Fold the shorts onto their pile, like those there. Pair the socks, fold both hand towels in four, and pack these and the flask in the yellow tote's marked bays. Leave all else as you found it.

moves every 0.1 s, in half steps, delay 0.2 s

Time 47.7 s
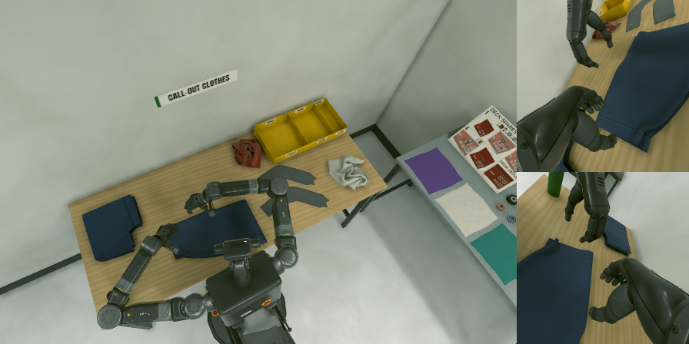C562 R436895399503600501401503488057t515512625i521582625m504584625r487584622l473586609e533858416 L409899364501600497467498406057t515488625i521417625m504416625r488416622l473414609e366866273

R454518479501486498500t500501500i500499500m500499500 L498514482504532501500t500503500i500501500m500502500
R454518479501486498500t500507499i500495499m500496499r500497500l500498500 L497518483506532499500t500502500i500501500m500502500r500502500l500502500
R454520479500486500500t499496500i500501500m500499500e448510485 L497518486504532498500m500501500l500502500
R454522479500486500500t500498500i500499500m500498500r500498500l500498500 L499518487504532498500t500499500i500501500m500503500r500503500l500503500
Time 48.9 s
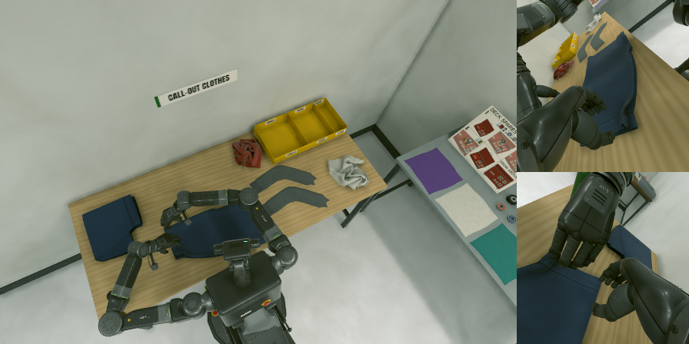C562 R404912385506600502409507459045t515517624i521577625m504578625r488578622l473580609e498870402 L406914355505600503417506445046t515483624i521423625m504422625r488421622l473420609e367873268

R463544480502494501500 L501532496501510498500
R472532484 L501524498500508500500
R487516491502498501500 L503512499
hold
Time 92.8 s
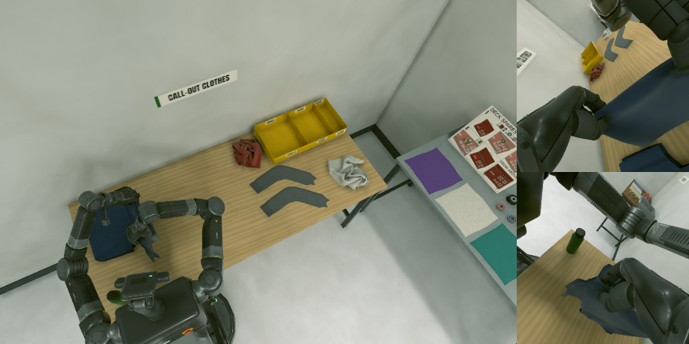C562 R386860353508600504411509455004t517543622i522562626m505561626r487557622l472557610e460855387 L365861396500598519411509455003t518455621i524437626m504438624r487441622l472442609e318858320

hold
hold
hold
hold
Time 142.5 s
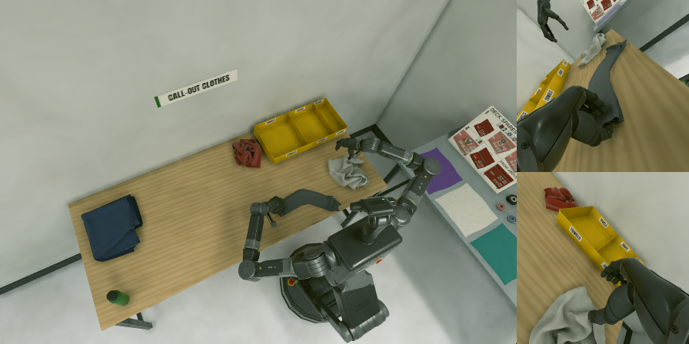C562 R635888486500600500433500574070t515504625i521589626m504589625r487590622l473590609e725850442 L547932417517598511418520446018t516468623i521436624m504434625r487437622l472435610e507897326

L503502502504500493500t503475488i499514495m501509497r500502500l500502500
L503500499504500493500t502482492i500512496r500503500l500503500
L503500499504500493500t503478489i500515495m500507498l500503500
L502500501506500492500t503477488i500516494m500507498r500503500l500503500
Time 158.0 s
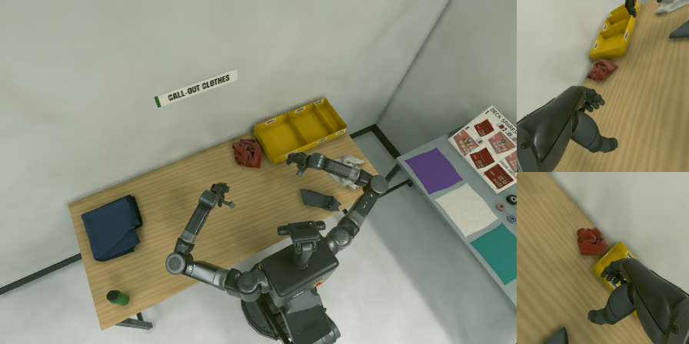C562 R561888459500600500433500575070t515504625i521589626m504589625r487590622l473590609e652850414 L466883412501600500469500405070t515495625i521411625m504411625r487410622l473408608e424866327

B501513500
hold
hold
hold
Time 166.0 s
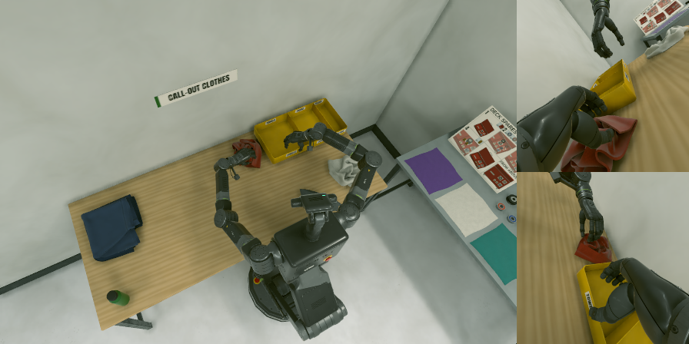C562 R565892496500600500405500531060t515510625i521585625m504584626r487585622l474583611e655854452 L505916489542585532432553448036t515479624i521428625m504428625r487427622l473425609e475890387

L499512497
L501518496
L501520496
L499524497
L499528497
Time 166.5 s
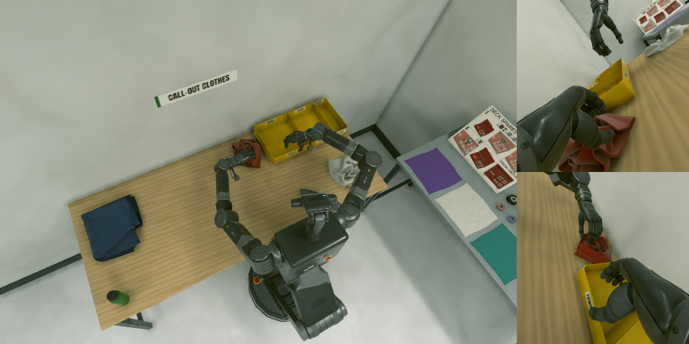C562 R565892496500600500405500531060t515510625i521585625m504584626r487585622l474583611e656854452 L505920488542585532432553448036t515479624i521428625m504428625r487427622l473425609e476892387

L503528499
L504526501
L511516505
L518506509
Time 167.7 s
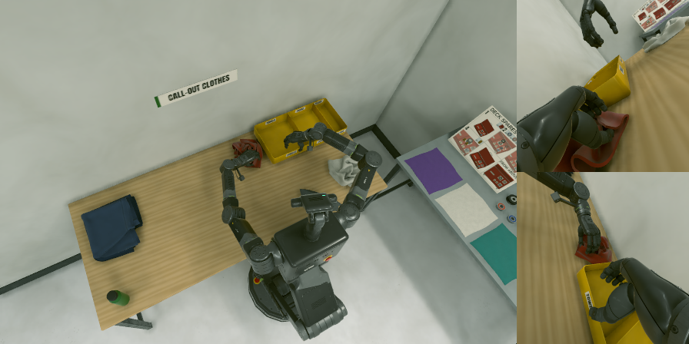C562 R565892496500600500405500531060t515510625i521585625m504584626r487585622l474583611e655854452 L512927493542585532432553448036t515479624i521428625m504428625r487427622l473425609e484891392

L498498496t500498500i500502500m500502500r500503500l500502500
L496498495t501490498i500505499m500503499r500506500l500506500
L496500495t502476494i499512497m500506498r500506500l500506500
L496500495t504465487i499518495m500510497r500505500l500505500
L496500495t504469486i499517495m500510497r500504500l500504500
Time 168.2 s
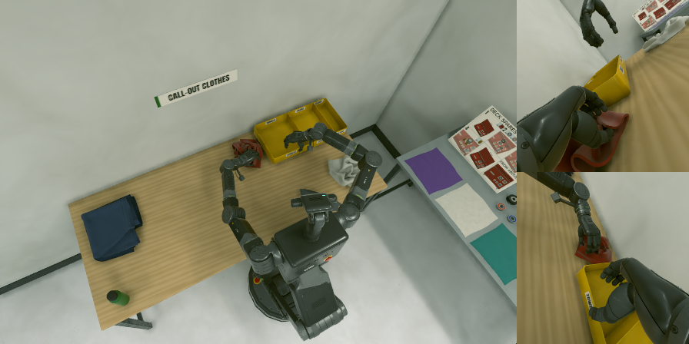C562 R565892496500600500405500531060t515510625i521585625m504584626r487585622l474583611e655854452 L512927493542585532432553448020t516468622i521434624m504431624r487432622l473430609e484891392

L496500495t502481491i500513496m500509498r500505500l500505500
L497500493t502482491m501507499r500505500l500505500
L496500492t502481491i500516495m501507499r500504500l500505500
Lm500508498r500504500l500504500
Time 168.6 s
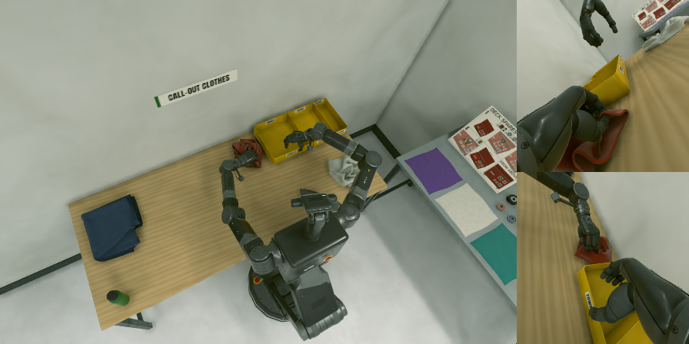C562 R565892496500600500405500531060t515510625i521585625m504584626r487585622l474583611e655854452 L511928493542585532433553448000t517454619i521439623m504438623r487437622l472435609e483892392

L496500495t502480489i499518494m500509497r500504500l500504500
Lm500509497e494494501
L496500495t502478488i499519493m501510497r500502500l500502500
L496498495t503476487i499520492m501510496r500502500l500502500
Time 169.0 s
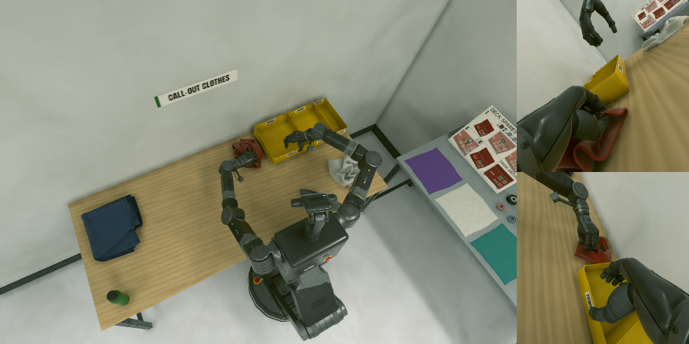C562 R565892496500600500405500531060t515510625i521585625m504584626r487585622l474583611e655854452 L510929492542585532432553448000t517455620i521440625m504440624r487443622l472441609e482892391

L497500493t503475486i499521492m500511496r500502500
L496500495t503474485r500502500l500502500
L496500495i501522491
L498498496t504473485i501522491m501511495r500502500l500502500
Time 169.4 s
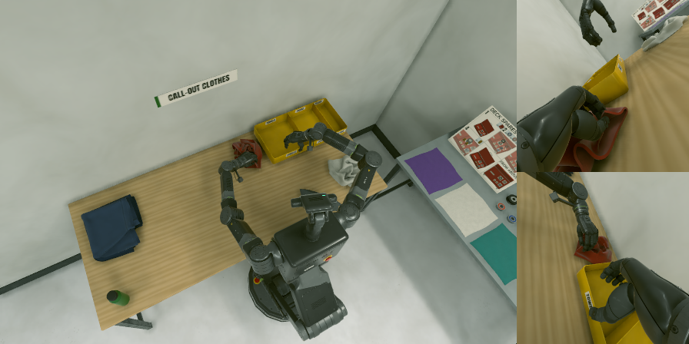C562 R565892496500600500405500531060t515510625i521585625m504584626r487585622l474583611e655854452 L510929491542585532432553448000t516455620i519440625m504441625r487445622l472443609e482892391

hold
hold
Lt503472484i498523490m501512495
Li499524490
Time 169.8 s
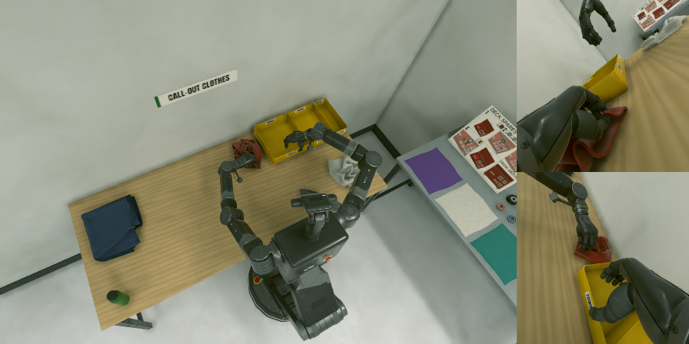C562 R565892496500600500405500531060t515510625i521585625m504584626r487585622l474583611e655854452 L509929491542585532432553448000t517455621i520439626m504441625r487447622l472445609e481892390

Lr500501500l500501500
hold
Lm501513494
hold
L499492497
L501484496
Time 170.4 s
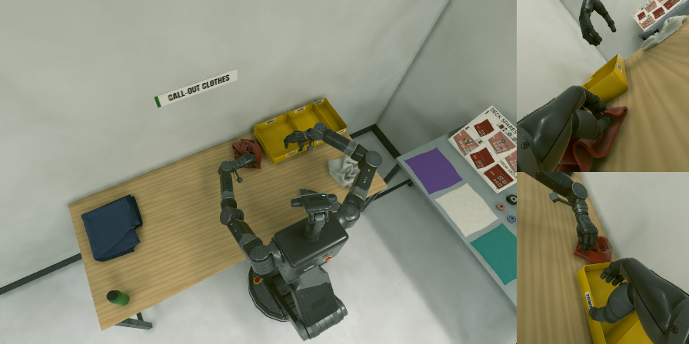C562 R565892496500600500405500531060t515510625i521585625m504584626r487585622l474583611e655854452 L509929491542585532432553448000t518455621i522440626m504441626r487448622l472446609e481892390

L499474494
L500468493
L503462492
L504460491499500502500
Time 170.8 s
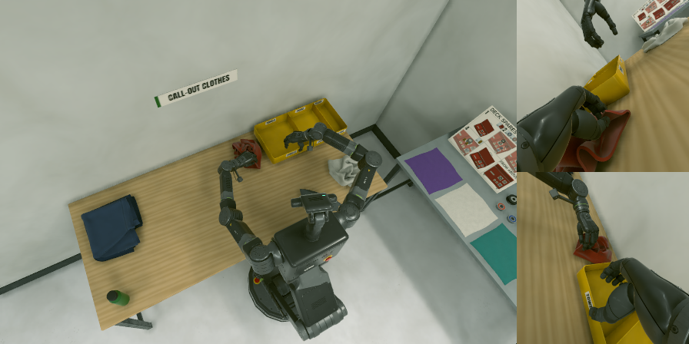C562 R565892496500600500405500531060t515510625i521585625m504584626r487585622l474583611e655854452 L510925491542585532432553448000t518455621i522439626m504442626r487448622l472446609e479892389

L503458488498500503500
L506456484497498505500
L506458480496498507500
L508460477494498506500
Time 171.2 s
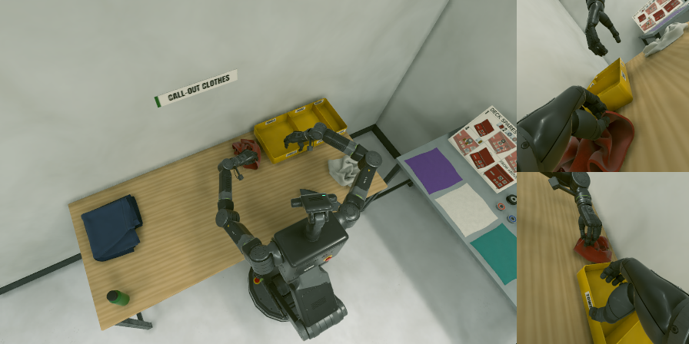C562 R565892496500600500405500531060t515510625i521585625m504584626r487585622l474583611e655854452 L510917489540587531431550447000t518455621i522439626m504442625r487448622l472446609e475891387

L508464477494498506500
L507466476496498507500t503471483
L507472478497498505500
L506478480498498503500
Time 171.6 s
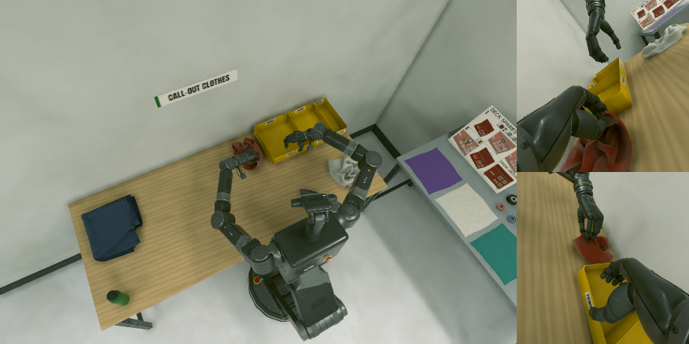C562 R565892496500600500405500531060t515510625i521585625m504584626r487585622l474583611e655854452 L512909484534590528430544444000t518455621i522440626m504442625r487448622l472446609e470889384

L503486485e487490494
L500492493497500501500
L499496497
L499500497500500500500
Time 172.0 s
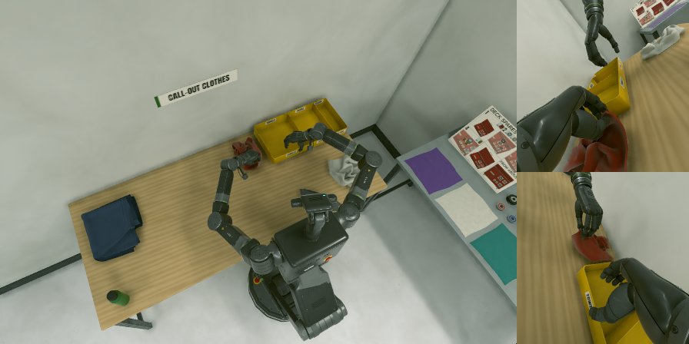C562 R565891496500600500405500531060t515510625i521585625m504584626r487585622l474583611e655854452 L513907482533591527430542443000t518455621i522440626m504442625r487448622l472446609e467888382

hold
L499498497
hold
hold
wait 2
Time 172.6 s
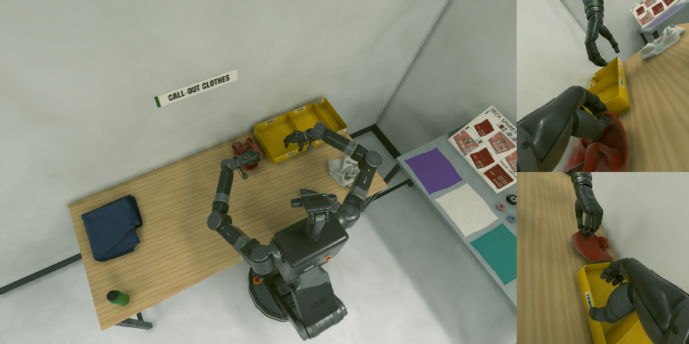C562 R565892496500600500405500531060t515510625i521585625m504584626r487585622l474583611e655854452 L513907482533591527430542443000t518455621i522440626m504442625r487448622l472446609e467888382

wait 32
L499494497
R499496497497500501500 L497482493498496499500
R502496497496502502500 L498466489498492499500
R505496496494504501500 L497450483497488498500
R507494493493504503500 L497438479495484497500
R507492493492504504500 L492426476493482496500
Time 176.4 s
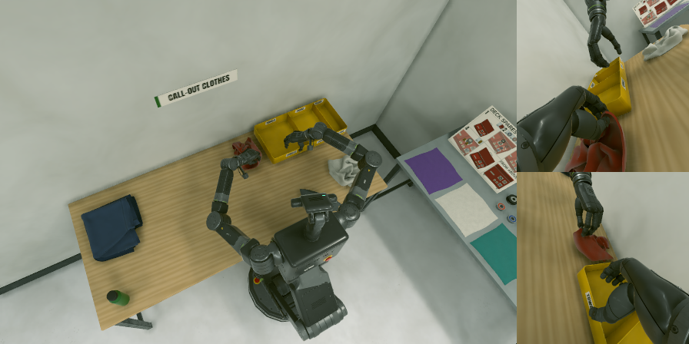C562 R566891496499600498405500532060t515510625i521585625m504584626r487585622l474583611e656854451 L513902481532591527432542440000t518455621i522440626m504442625r487448622l472446609e464886381

R507494490491504503500 L492422473493480496500
R507494490489506502500 L490420472493478496500t503471483
R507492490491506503500 L489420469491478496500
R507490490491506503500 L488422468491480496500e472454488
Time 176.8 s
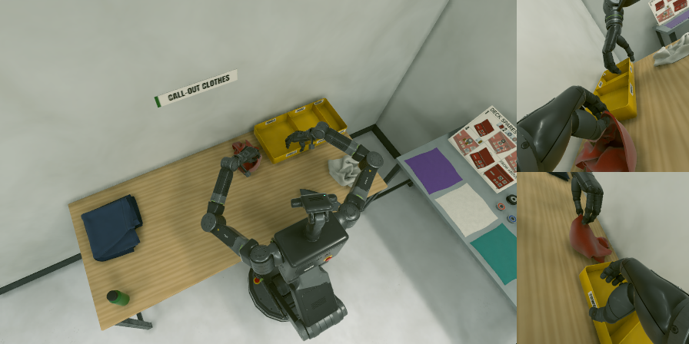C562 R567891494497600491406500535060t515510625i521585625m504584626r487585622l474583611e657854451 L511887476531591527443541429000t517455621i522440626m504442625r487448622l472446609e458879377

R506490487489506505500 L486422467493480496500
R504490486488508507500 L484426466496480492500
R506490484486510510500 L481424463495480489500
R505488482484512513500 L479428460493480488500
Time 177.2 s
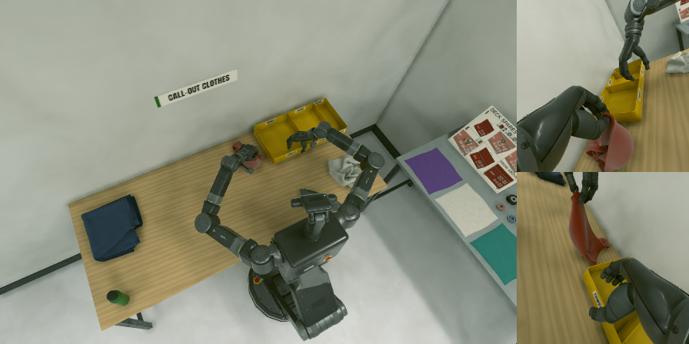C562 R569889492493598484408500539060t515510625i521585625m504584626r487585622l474583611e659854449 L509871470530592527456538419000t517455621i522440626m504442626r487448622l472446609e452871374

R503488478486512514500 L474428456496482488500
R501488474486512514500 L472428452497482486500
R498486470484512513500 L470428451497480486500
R497486469483512515500 L468430450496480488500
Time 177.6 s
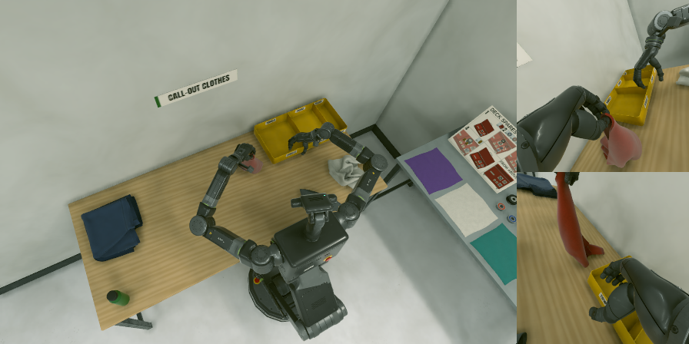C562 R569887487480594474412495548060t515510625i521585625m504584626r487585622l474583611e664855446 L503855460534589529473539412000t517455621i522440626m504441626r487448622l472446609e447865369

R494486470483512515500 L468432450496482488500
R492486468484514513500 L467432452494482487500
R491484467486514514500 L469434453494482487500e482462466
R491486467486512514500 L471434454496482488500e486462471
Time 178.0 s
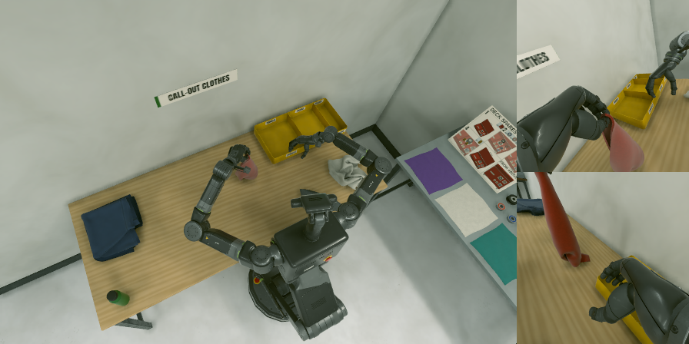C562 R568884481468588465418493557060t515510625i521585625m504584626r487585622l474583611e668856443 L497840450539587531490538408000t516455621i522440626m504441626r487448622l472446609e443859362

R489486466483512515500 L471434457496480488500e487468472
R487488470483512515500 L475438462496480488500i498524490
R486488471484514516500t500498500i500501500m500501500r500501500l499505499 L476438465496482488500
R483488472487516520500 L479440470499482487500r500501500l500501500
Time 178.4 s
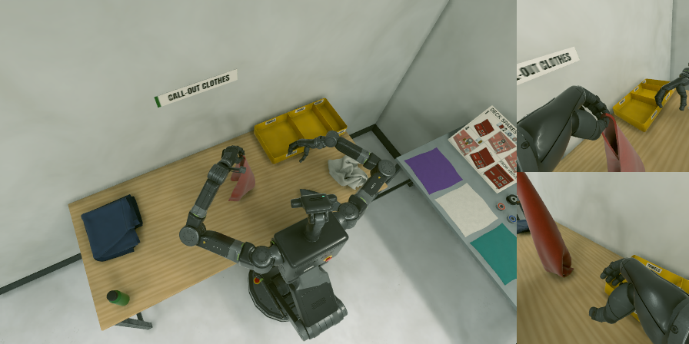C562 R565881474455579459425491565060t515510625i521585625m504584626r487585622l474583611e672856440 L491827442542584535507535407000t515455621i519440626m504441626r487448622l472446609e440851356

R479490470487516523500t500498500i500502500m500502500r500502500 L481440471503482488500
R475490469489518524500r500502500l499503499 L483442472505482489500
R470490466488518526500t500498500i500502500m500502500r500503500l500503499 L484442473505482489500
R466492465488518526500m500502500r500502500 L485444476503484488500
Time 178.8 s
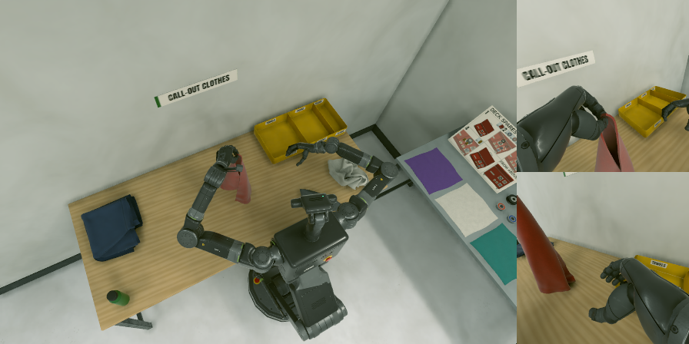C562 R560879468439567458435487575064t515508625i521586625m504586625r487587622l473588610e675857436 L487815436544580541522535409000t514455621i516441626m504441626r487449622l472447609e440845353

R463494466489518524500t500498500i500502500m500502500r500502500e500496500 L486448478502484489500
R463492468490516522500 L488454482504486491500
R468492472491512518500 L490462486503488492500
R472494474491510513500t500499500i500501500m500501500r500501500l499502499 L493468488503488492500
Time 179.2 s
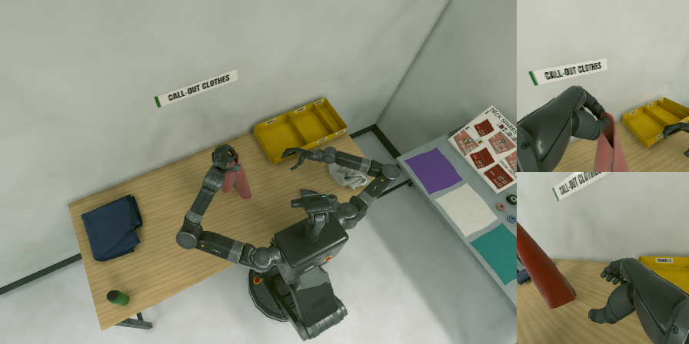C562 R552877462423552462448483583068t515506625i521588625m504588625r487589622l473590609e676856436 L484804432545575548535535413000t513455621i516441626m504441626r487449622l472447609e440840352

R476494479494508513500 L497472491502490494500
R483494486495506511500 L497482493502494497500
L499490497
R498498499499502502500
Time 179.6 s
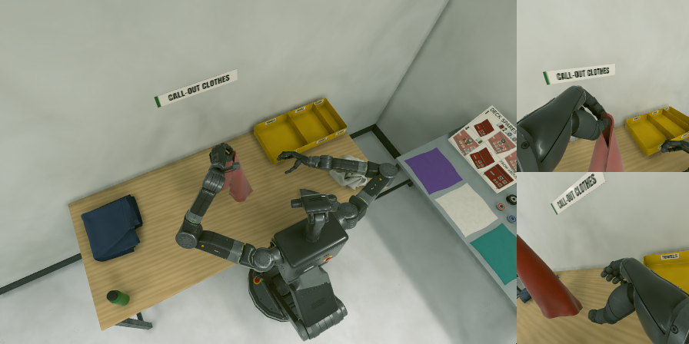C562 R546876457417542464454483587069t515505625i521589625m504589625r487590622l473589609e674860437 L483798430545572552543534416000t513455621i516441626m504441626r487449622l472447609e440837352

hold
hold
R501498498
hold
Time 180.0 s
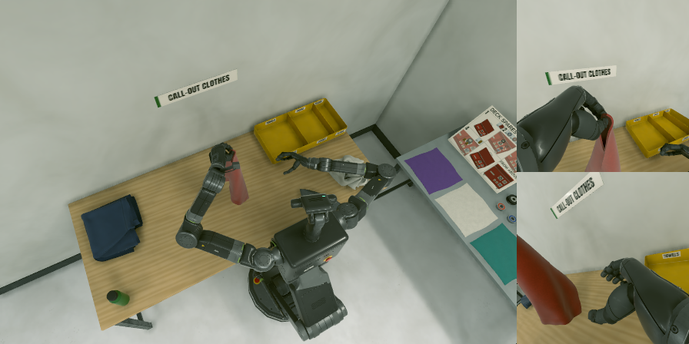C562 R546876457416541465455483588069t515505625i521589625m504589625r487590622l473588609e674861437 L483798431545572553543534416000t513455621i516441626m504441626r487449622l472447609e440837352

hold
R503498499
L501500498
hold
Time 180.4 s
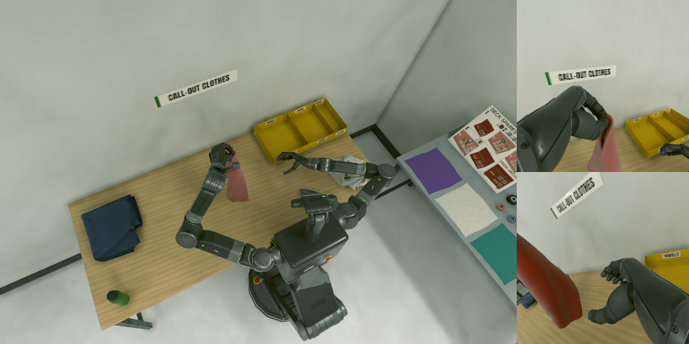C562 R546876457416541465455483588069t515505625i521589625m504589625r487590622l473588609e674861437 L483798431545572553543534416000t513455621i516441626m504441626r487449622l472447609e440837352

hold
hold
hold
hold
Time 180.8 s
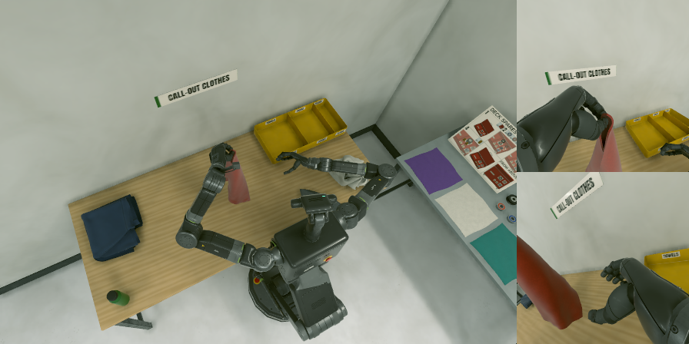C562 R546876457416541465455483588069t515505625i521589625m504589625r487590622l473588609e674861437 L483798431545572553543534416000t513455621i516441626m504441626r487449622l472447609e440837352

hold
hold
hold
hold
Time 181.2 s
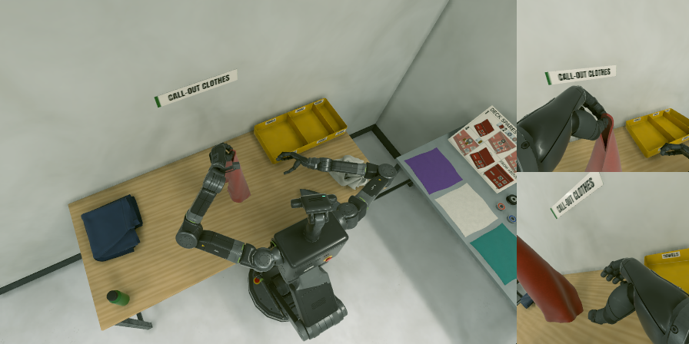C562 R546876457416541465455483588069t515505625i521589625m504589625r487590622l473588609e674861437 L483798431545572553543534416000t513455621i516441626m504441626r487449622l472447609e440837352

hold
hold
hold
hold
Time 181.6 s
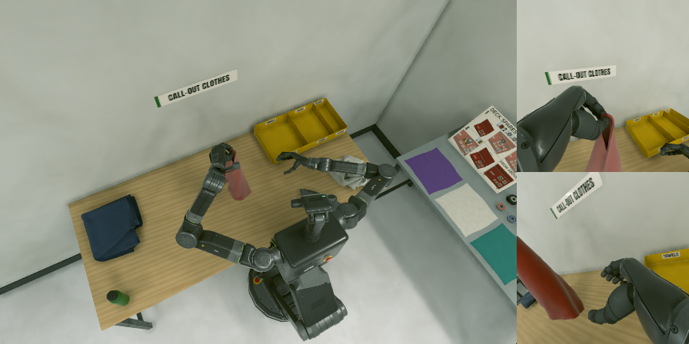C562 R546876457416541465455483588069t515505625i521589625m504589625r487590622l473588609e674861437 L483798431545572553543534416000t513455621i516441626m504441626r487449622l472447609e440837352

hold
hold
hold
hold
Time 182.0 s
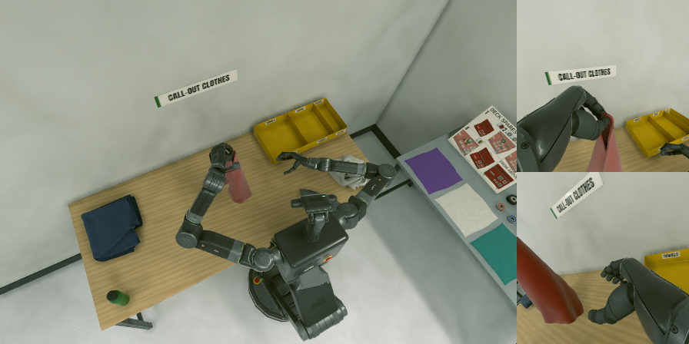C562 R546876457416541465455483588069t515505625i521589625m504589625r487590622l473588609e674861437 L483798431545572553543534416000t513455621i516441626m504441626r487449622l472447609e440837352

hold
hold
hold
hold
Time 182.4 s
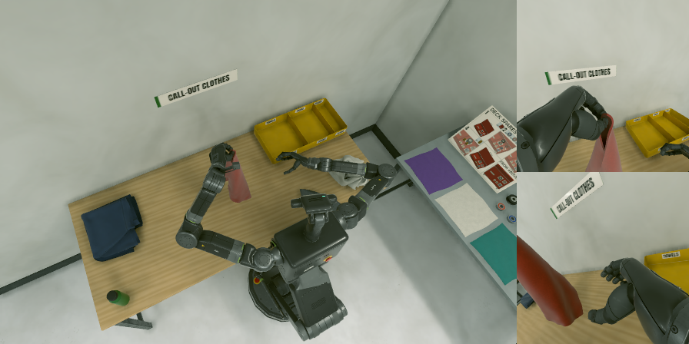C562 R546876457416541465455483588069t515505625i521589625m504589625r487590622l473588609e674861437 L483798431545572553543534416000t513455621i516441626m504441626r487449622l472447609e440837352

hold
hold
hold
hold
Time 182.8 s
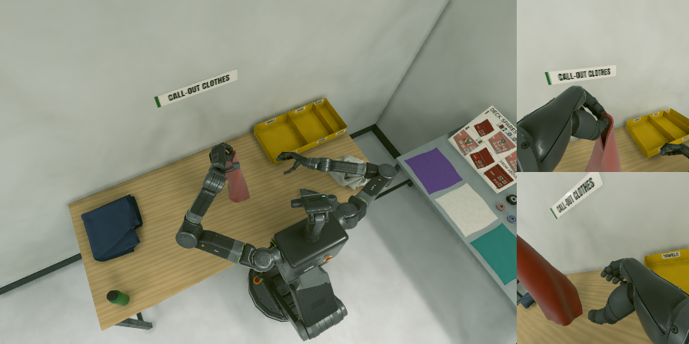C562 R546876457416541465455483588069t515505625i521589625m504589625r487590622l473588609e674861437 L483798431545572553543534416000t513455621i516441626m504441626r487449622l472447609e440837352

hold
hold
hold
hold
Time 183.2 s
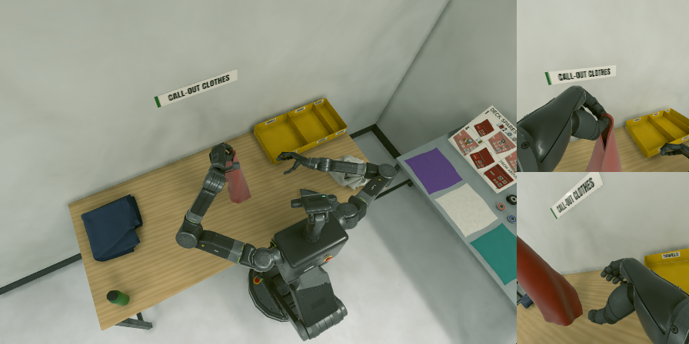C562 R546876457416541465455483588069t515505625i521589625m504589625r487590622l473588609e674861437 L483798431545572553543534416000t513455621i516441626m504441626r487449622l472447609e440837352

hold
hold
hold
hold
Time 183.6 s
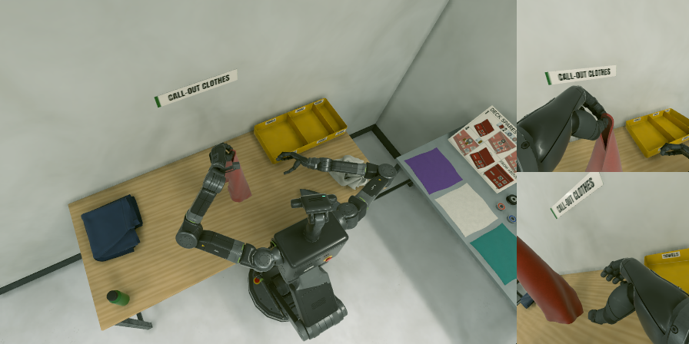C562 R546876457416541465455483588069t515505625i521589625m504589625r487590622l473588609e674861437 L483798431545572553543534416000t513455621i516441626m504441626r487449622l472447609e440837352

hold
hold
hold
hold
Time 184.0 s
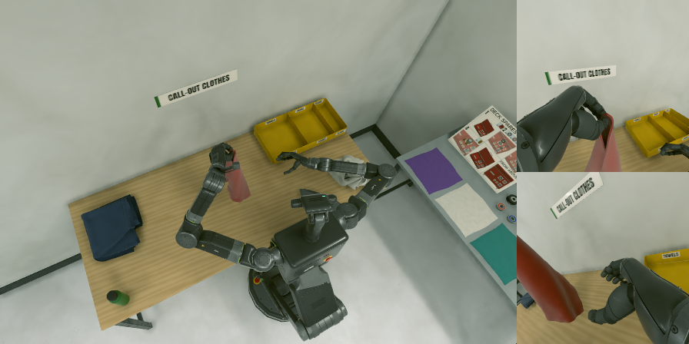C562 R546876457416541465455483588069t515505625i521589625m504589625r487590622l473588609e674861437 L483798431545572553543534416000t513455621i516441626m504441626r487449622l472447609e440837352

hold
hold
hold
hold
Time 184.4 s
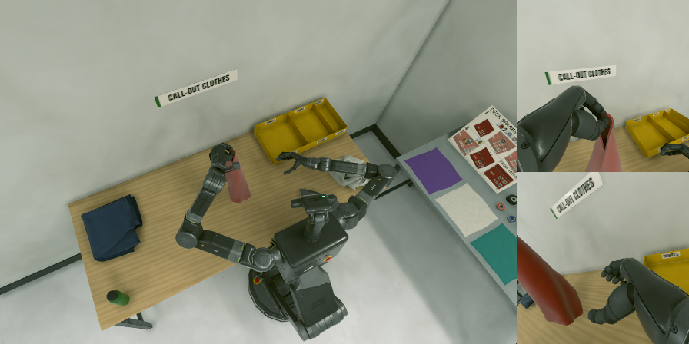C562 R546876457416541465455483588069t515505625i521589625m504589625r487590622l473588609e674861437 L483798431545572553543534416000t513455621i516441626m504441626r487449622l472447609e440837352

hold
L499496497497494501500
L501496496495488504500
L501494496496482507500
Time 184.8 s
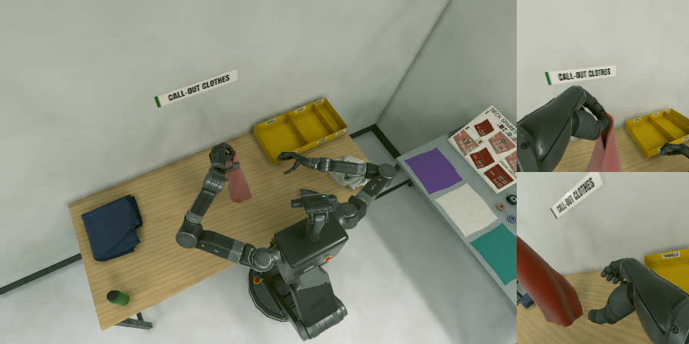C562 R546876457416541465455483588069t515505625i521589625m504589625r487590622l473588609e674861437 L483798431545572553543534416000t513455621i516441626m504441626r487449622l472447609e440837352

L499494497494478508500
L499494497491474511500
L499494497489470509500t507471483
L499494497491470511500
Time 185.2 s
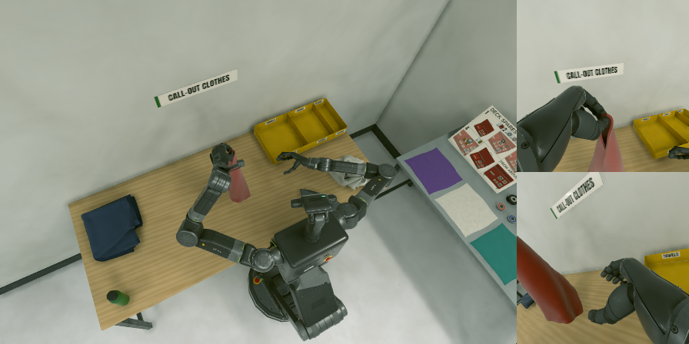C562 R546876457416541465455483588069t515505625i521589625m504589625r487590622l473588609e674861437 L482798430534577555553533422000t513455621i516441626m504441626r487449622l472447609e442831353

L499494497491470511500e519456508
L499494497491470511500e521450502
L499494497489470512500e524444497
L499494497488472511500e527444496
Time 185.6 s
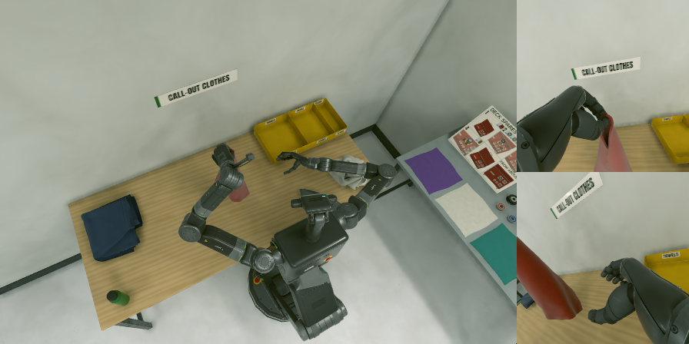C562 R546876457416541465455483588069t515505625i521589625m504589625r487590622l473588609e674861437 L481797430513583554568532434000t513455621i516441626m504441626r487449622l472447609e446821355

L497494498489470509500e528446494
L498494499491470511500e529448496
L498494499491470511500e533448498
L498494499491470511500e536450500
